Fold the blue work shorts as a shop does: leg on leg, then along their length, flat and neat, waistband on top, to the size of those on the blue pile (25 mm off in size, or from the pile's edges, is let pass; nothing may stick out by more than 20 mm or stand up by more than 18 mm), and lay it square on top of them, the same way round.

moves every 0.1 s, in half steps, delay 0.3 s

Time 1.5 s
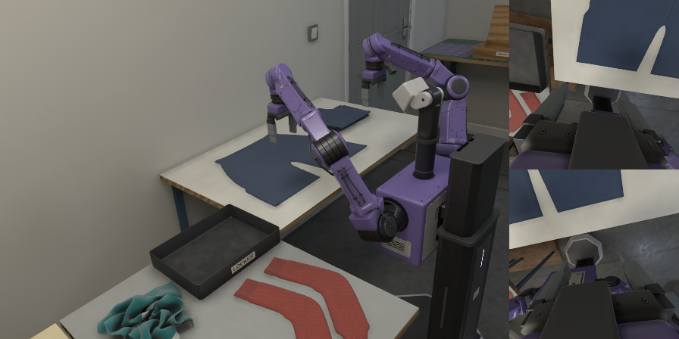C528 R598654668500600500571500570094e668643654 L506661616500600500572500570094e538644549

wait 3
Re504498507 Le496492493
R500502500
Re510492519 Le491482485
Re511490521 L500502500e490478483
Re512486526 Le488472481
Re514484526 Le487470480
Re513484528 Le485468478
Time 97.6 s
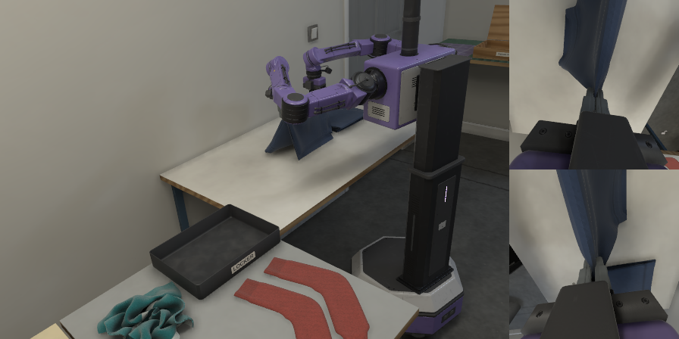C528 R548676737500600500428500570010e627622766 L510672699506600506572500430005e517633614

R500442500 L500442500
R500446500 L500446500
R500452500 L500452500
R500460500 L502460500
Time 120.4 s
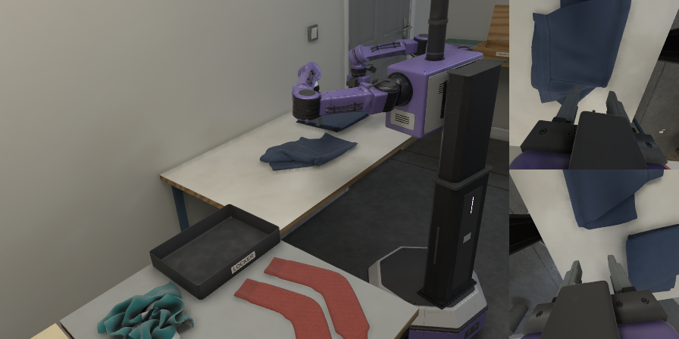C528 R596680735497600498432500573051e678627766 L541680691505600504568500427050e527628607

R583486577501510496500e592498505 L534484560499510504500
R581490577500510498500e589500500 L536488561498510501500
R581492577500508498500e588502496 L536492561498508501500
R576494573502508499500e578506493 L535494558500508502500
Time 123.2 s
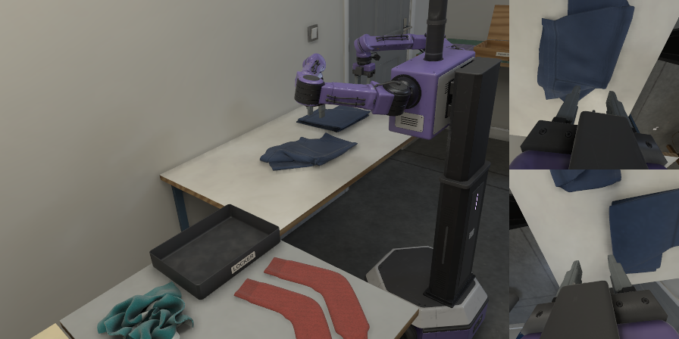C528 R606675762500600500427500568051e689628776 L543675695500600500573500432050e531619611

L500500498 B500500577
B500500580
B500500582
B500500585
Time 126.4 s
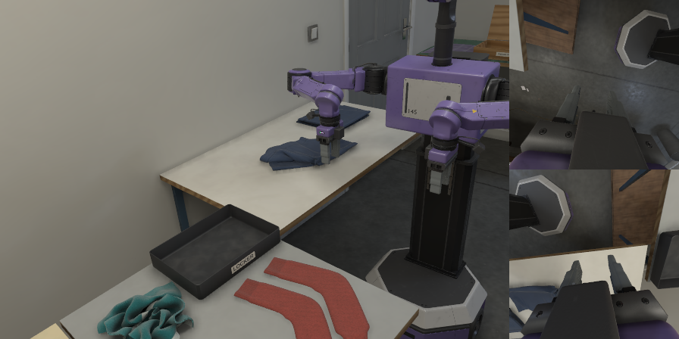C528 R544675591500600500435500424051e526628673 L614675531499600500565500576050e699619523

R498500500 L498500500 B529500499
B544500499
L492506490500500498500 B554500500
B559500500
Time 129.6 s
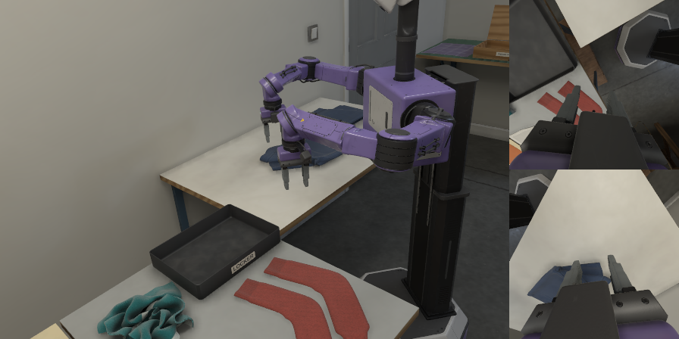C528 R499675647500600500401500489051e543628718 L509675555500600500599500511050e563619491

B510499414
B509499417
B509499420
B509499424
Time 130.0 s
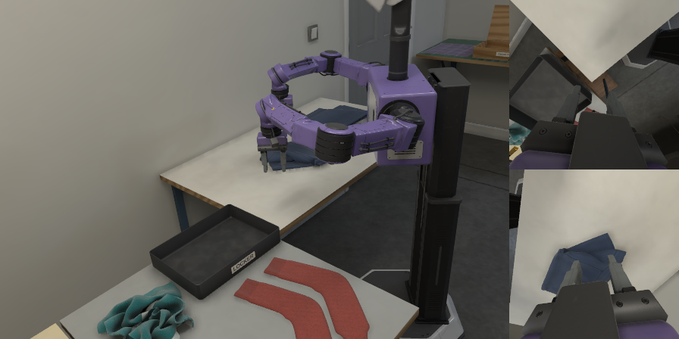C528 R508675676500600500401500515051e569628734 L494675584500600500599500485050e531619509

B509499427
B508499432
B507499436
B507499442
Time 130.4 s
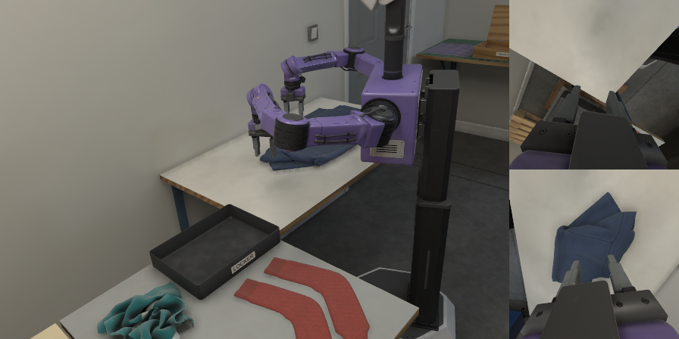C528 R523675700500600500407500537051e595628742 L488675614500600500593500463050e506619532

R500498498 B506499447
B505499454
B504499460
R499500498 B504499466
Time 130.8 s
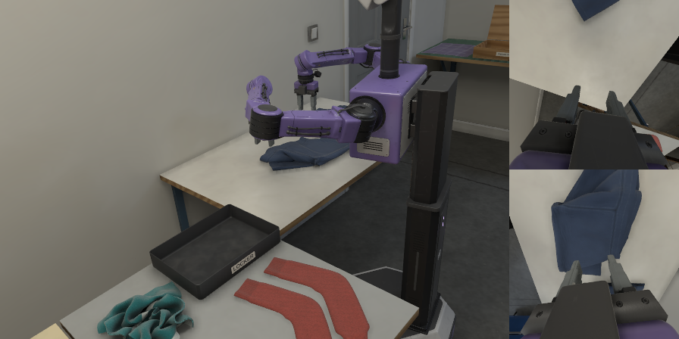C528 R537675715500600500415500552051e617628745 L488675636500600500585500448050e491619554

B503499472
L499500498 B502499479
B501499487
R499498498 L499500496 B501499494
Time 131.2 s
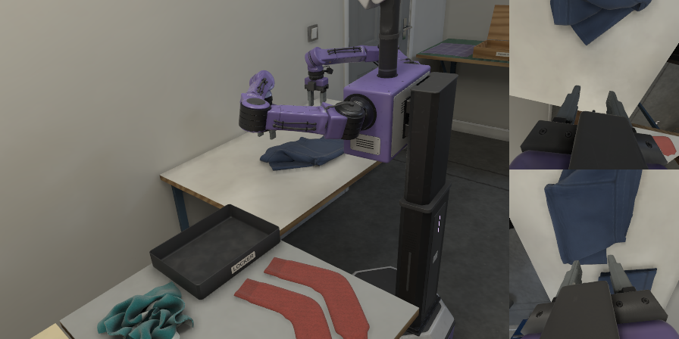C528 R550675725500600500423500564051e631628744 L491675654500600500577500436050e483619570

hold
hold
hold
hold
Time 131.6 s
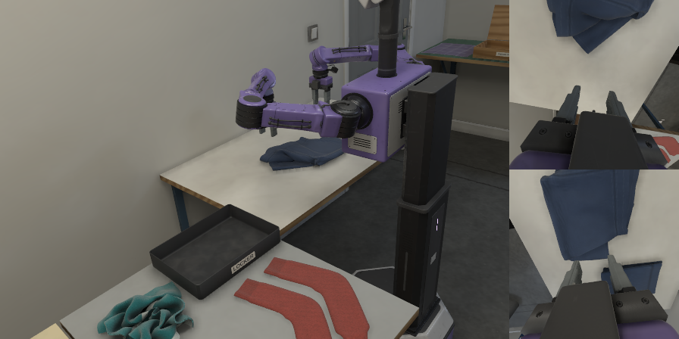C528 R554675728500600500426500567051e636628743 L492675659500600500574500433050e481619576

R487512511498502500496 L489500503500502500500 B500500500
R470524521499506498500 L473500508
R452540533497508495500 L457500514500504500500
R442550541497510495500 L446502517500506500500
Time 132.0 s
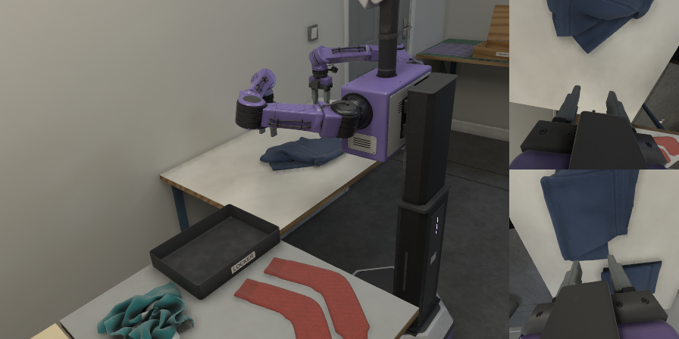C528 R554675728500600500426500567051e636627743 L492675659500600500574500433050e481619575

R437560546495510495500e437530496 L439500519500506500500
R437568546495510497500 L437500519500506500500
R439576544497510497500 L437498519
R444580541497508497500 L435500520500504500500
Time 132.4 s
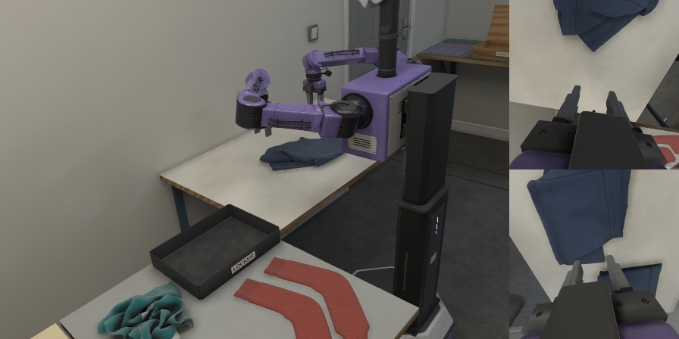C528 R547681733502600498429503570047e630629743 L485675661500600500573500431050e481620577

R451584539499506498500 L435500520500504500500e498514522
R456586534 L437502521
R466586528500504500500e460546486 L441502520
R473584524e469546486 L446504517
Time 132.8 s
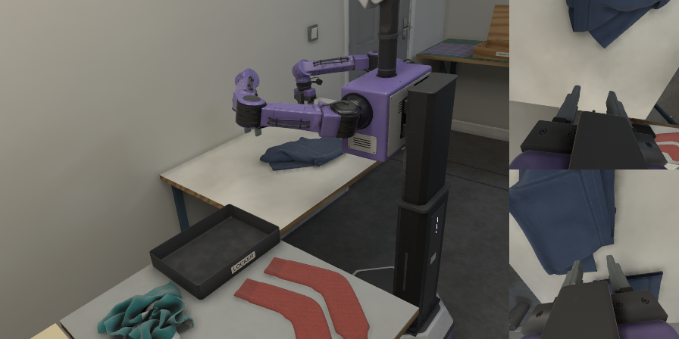C528 R537692739505600495432507573047e620634742 L475675664500600500571500430050e481621580

R481582518e474542487 L450506516
R486578515e483540487 L457510514
R491570510 L464512511
R494560507 L471512509
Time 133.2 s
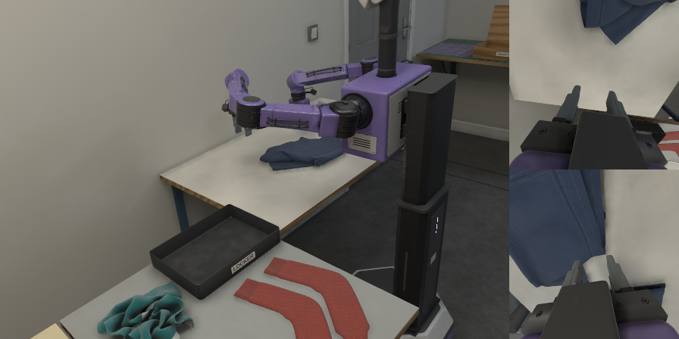C528 R532704744506600495434508574047e612641740 L467675667501600500570499429050e481622584

R497540503 L480508507
R500522502
hold
hold
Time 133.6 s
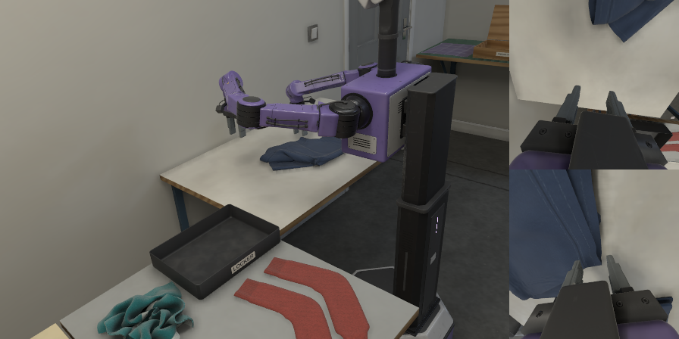C528 R530717746505600495434507575047e609646738 L460677669501600500570499429050e481624588

hold
R500518498
R500534498
R500540498
R500534500
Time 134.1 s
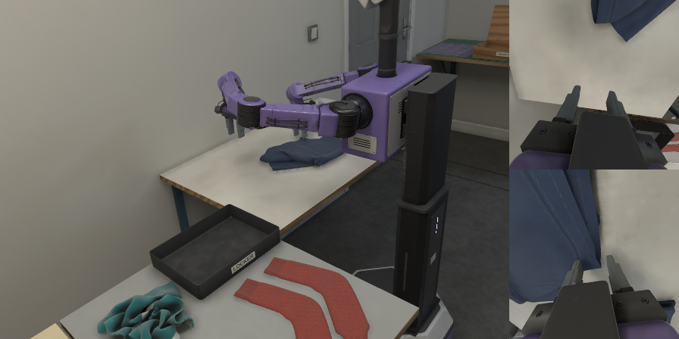C528 R530718746505600495434507575047e609648737 L459677669500600500570500429050e481624588

R500520500
hold
hold
hold
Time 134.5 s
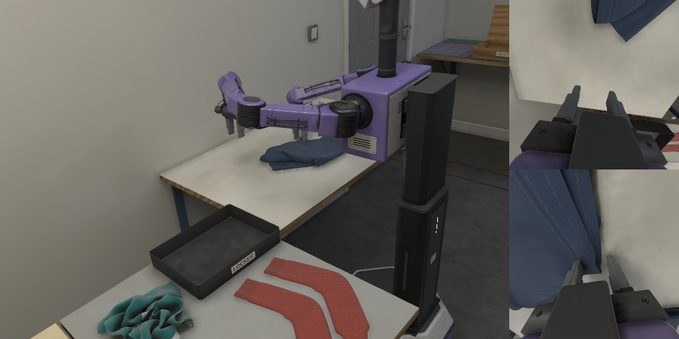C528 R530723746505600495434507575047e608649737 L459677669500600500570500429050e481624588

R505504495500500500460
R510504492500500500460
R514504487500500500461e517506504
R516506486
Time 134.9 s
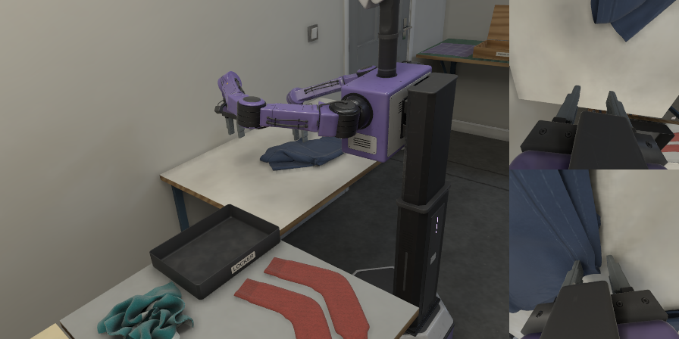C528 R530724746505600495434507575047e608650736 L459677669500600500570500429050e481624588

R517506484
R516506486
hold
hold
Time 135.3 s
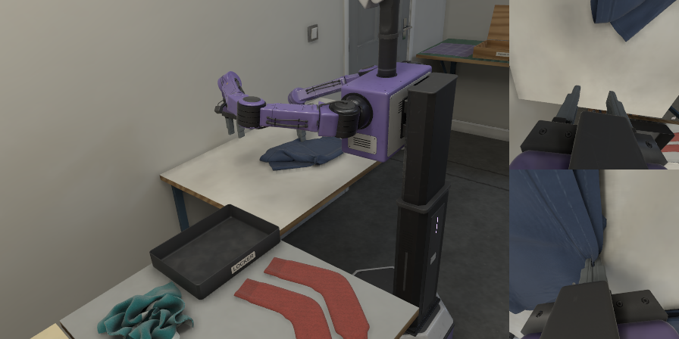C528 R531724744504600495434506575005e610650737 L459677669500600500570500429050e481624588

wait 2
R504492501
R505480503500500502500
R504466507499500504500
R503456511499500506500
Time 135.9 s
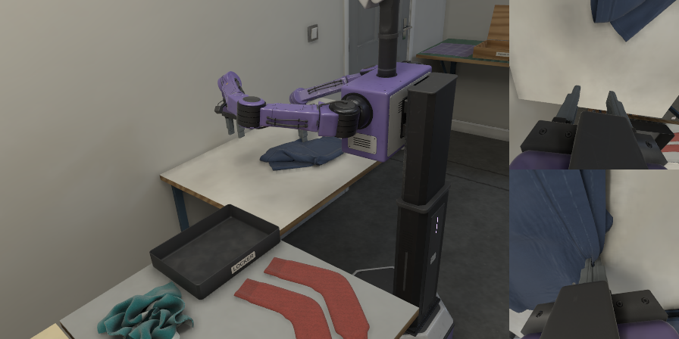C528 R533724743504600495434506575005e612650738 L459677669500600500570500429050e481624588

R503448513499500506500e520484509
R505444514499500506500
R506442516498500508500
R506440518498500508500
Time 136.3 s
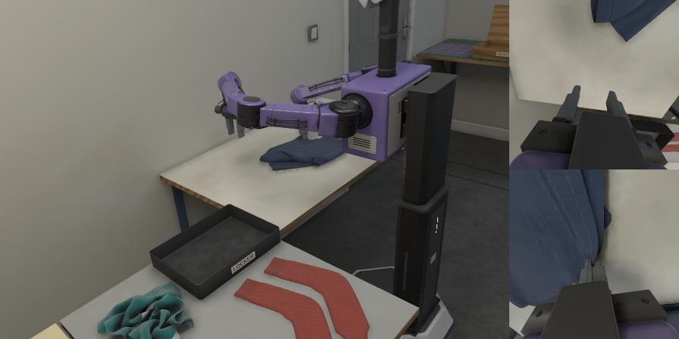C528 R534720743503600495434506575005e614648739 L459677669500600500570500429050e481624588

R507436520498500510500
R507434522496500509500
R509432523496500509500e529480507
R509430523493500511500
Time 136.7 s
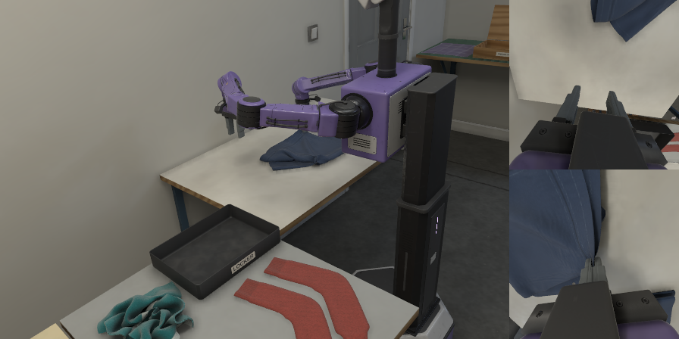C528 R534711746499600494434504575005e618645741 L459677669500600500570500429050e481624588

R510428525493500511500
R510428527493500513500
R511428530493500513500
R513432530493500513500
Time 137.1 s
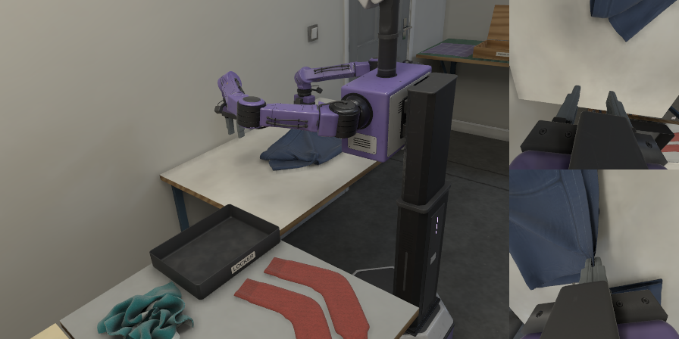C528 R535702749495600492434502575005e622641742 L459677669500600500570500429050e481624588

R512434532491500512500e526486503
R514438533491500512500e524490502
R516440535491500512500
R518446536491500512500
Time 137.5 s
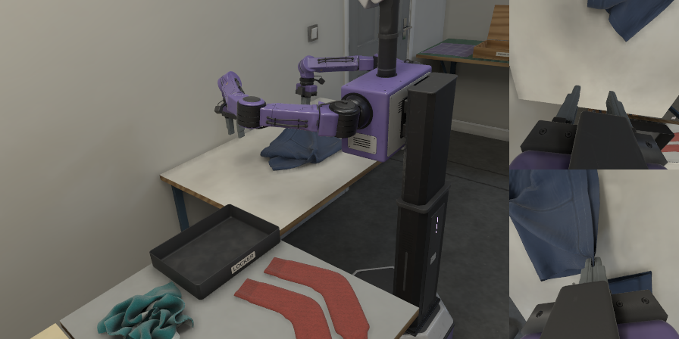C528 R537689754487598488434501575005e626637743 L459677669500600500570500429050e481624588

R519450538491500510500
R521454538491500510500
R523456541491500510500
R524460541493500511500
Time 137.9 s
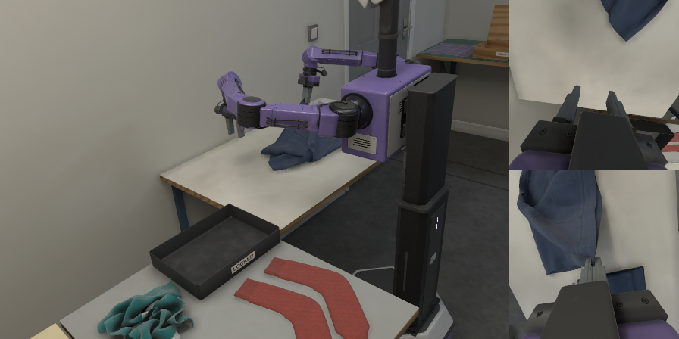C528 R540680759481597483434500575005e630635743 L459677669500600500570500429050e481624588

R526464542493500511500
R525468539494500509500
R525472539494500509500
R524474537494500509500
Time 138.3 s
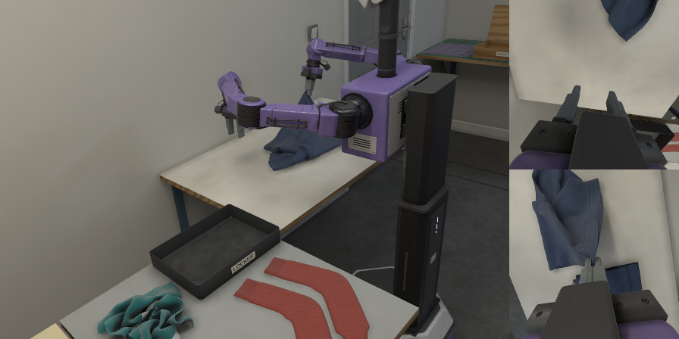C528 R543673765475594478434500575005e632633743 L459677669500600500570500429050e481624588

R522478535494500507500e504504501
R519482530494500507500
R513488520
hold
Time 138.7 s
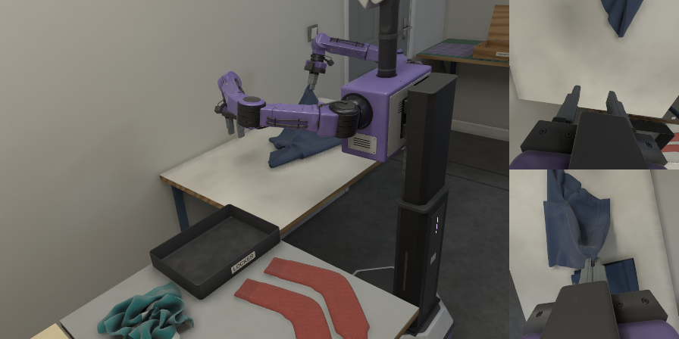C528 R547668772471592475434500575005e634632743 L459677669500600500570500429050e481624588

hold
hold
hold
hold
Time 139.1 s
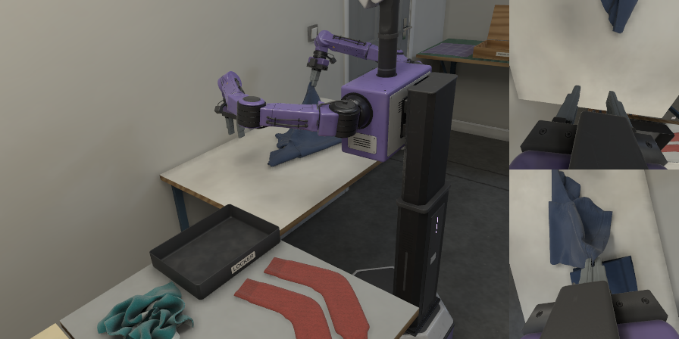C528 R549666775468591472434500575005e634633743 L459677669500600500570500429050e481624588

hold
hold
hold
hold
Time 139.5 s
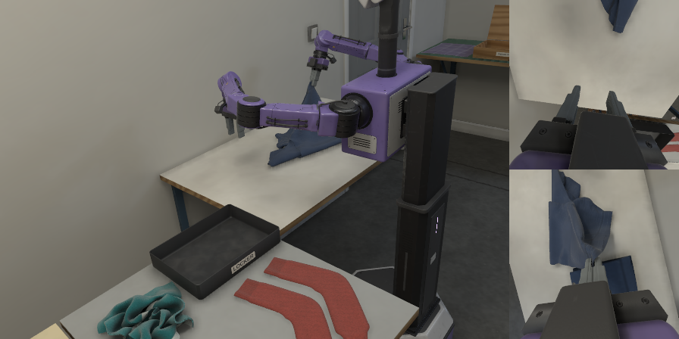C528 R549666775468591472434500575005e634633743 L459677669500600500570500429050e481624588

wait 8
R498500500 B501500499
R497500497500498500500 L501500502500502500500 B501500496
R495500495 L502500507 B502500494
R496500493 L505500512 B503500492
R495498488500498500500 L507500514500502500500 B504500490
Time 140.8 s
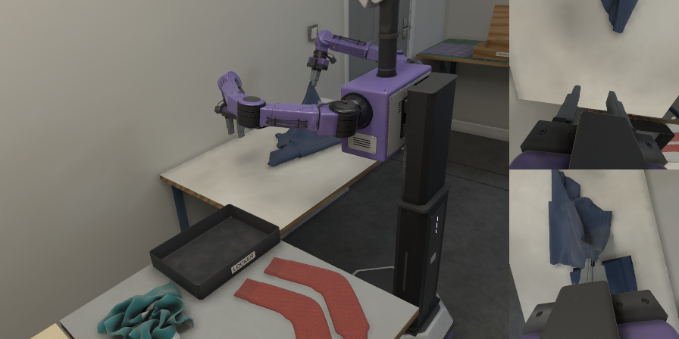C528 R549666776468591472434500575005e634633743 L459677670500600500570500429050e481624588

R491498485500496500500 L507500514 B505500488
R486498482 L505500514500504500500 B506500486
R481498479500494502500 L505500512 B507500484
R475500475500494500500 L505500512 B507500482
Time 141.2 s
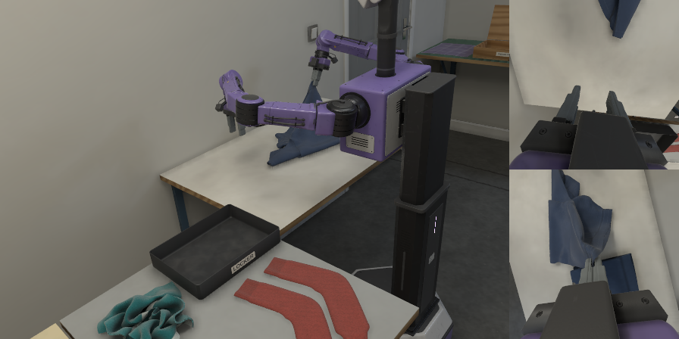C528 R552666776468591473435500576005e636633744 L460677676500600500568500426050e480624593

R472500472500492500500 L506500510500502500500 B507500481
R467500469500492500500 L506500510 B508500480
R463498466500490500500 L504498507 B509500479
R458498464500490502500 L504500507500502500500 B509500478
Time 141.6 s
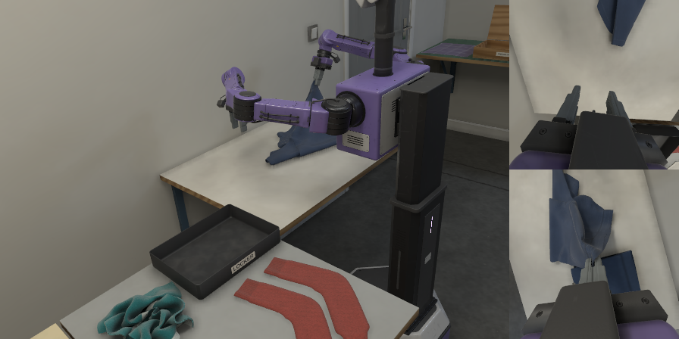C528 R554666778468591473436500577005e638633744 L462677686500600500563500422050e477624603

R454498463500488500500 L504500507 B509500477
R454498461500488500500e467504502 L504500507 B510500475
R453498459500488500500 L504498507 B510500474
R451500458500488502500 L504500507500502500500 B510500474
